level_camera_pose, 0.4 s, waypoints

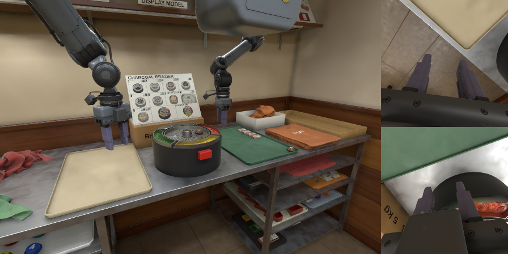R 160 281 992, 0 100 0, 26 0 -96, 39. L -235 231 575, 0 100 0, 58 0 81, 44. Base. Camera 448, 0 30 95, 100 1 0
R540570498500600500526500404039 L441558394500600500558500581044 B500500500

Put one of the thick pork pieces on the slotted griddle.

R573581520500600500535500406039
